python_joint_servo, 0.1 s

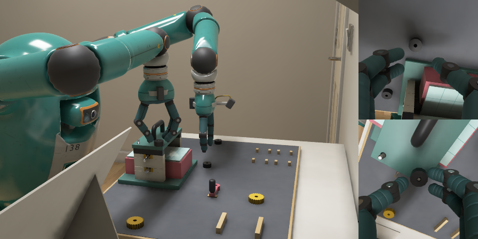R joints 118 45 -70 113 101 -93 52, 395 -11 949, 0 0 -100, 73 68 0, 25, tips 0 -21 145, 12 20 147, -12 21 146. L joints 127 66 -101 115 -77 71 -4, 458 150 886, 0 0 -100, 27 -96 0, 35, tips 0 27 146, 12 -26 147, -12 -26 147. Torso joints 402. Base. Camera 898 -932 1285, -42 87 -27, 90 43 -2
right.servo_j([2.051, 0.783, -1.222, 1.975, 1.764, -1.616, 0.905])
right.gripper.move(0.025)
right.move_thumb(0.000, -0.021, 0.145)
right.move_index(0.012, 0.020, 0.147)
right.move_middle(-0.012, 0.021, 0.146)
left.servo_j([2.215, 1.152, -1.765, 2.000, -1.348, 1.235, -0.063])
left.gripper.move(0.035)
left.move_thumb(0.000, 0.027, 0.146)
left.move_index(0.012, -0.026, 0.147)
left.move_middle(-0.012, -0.026, 0.147)
torso.move(0.402)
base.move(0.000, 0.000, 0.000)

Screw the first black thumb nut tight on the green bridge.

right.servo_j([2.019, 0.775, -1.184, 1.972, 1.748, -1.649, 0.443])
